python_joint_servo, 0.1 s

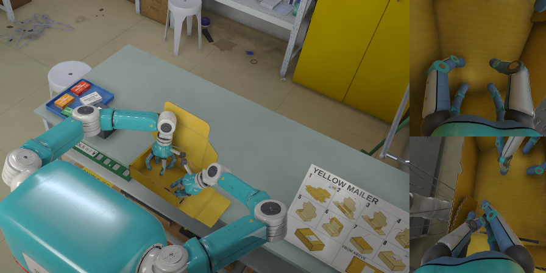R joints 84 49 -91 100 -45 43 -92, 399 -42 844, -27 67 -69, 56 -48 -68, 0, tips 0 18 114, 18 0 131, 0 23 131, -15 0 130. L joints 76 26 -65 74 -91 97 -71, 468 79 821, -25 -2 -97, -64 -75 18, 58, tips 0 36 123, 37 0 123, 0 -35 123, -36 0 123. Torso joints 367. Base. Camera -315 -502 2072, 61 31 -73, 53 -84 9
right.servo_j([1.460, 0.862, -1.597, 1.749, -0.792, 0.749, -1.602])
right.gripper.move(0.000)
right.move_thumb(0.000, 0.018, 0.114)
right.move_index(0.018, 0.000, 0.131)
right.move_middle(0.000, 0.023, 0.131)
right.move_ring(-0.015, 0.000, 0.130)
left.servo_j([1.333, 0.462, -1.131, 1.288, -1.581, 1.694, -1.236])
left.gripper.move(0.058)
left.move_thumb(0.000, 0.036, 0.123)
left.move_index(0.037, 0.000, 0.123)
left.move_middle(0.000, -0.035, 0.123)
left.move_ring(-0.036, 0.000, 0.123)
torso.move(0.367)
base.move(0.000, 0.000, 0.000)

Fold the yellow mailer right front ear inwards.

right.servo_j([1.458, 0.858, -1.594, 1.738, -0.787, 0.757, -1.605])
right.move_thumb(0.000, 0.023, 0.109)
right.move_middle(0.000, 0.018, 0.130)
right.move_ring(-0.022, 0.000, 0.130)
left.servo_j([1.313, 0.442, -1.147, 1.237, -1.582, 1.689, -1.270])
left.gripper.move(0.089)
left.move_thumb(0.000, 0.035, 0.123)
left.move_index(0.063, 0.000, 0.124)
left.move_middle(0.000, -0.066, 0.123)
left.move_ring(-0.035, 0.000, 0.123)
torso.move(0.366)
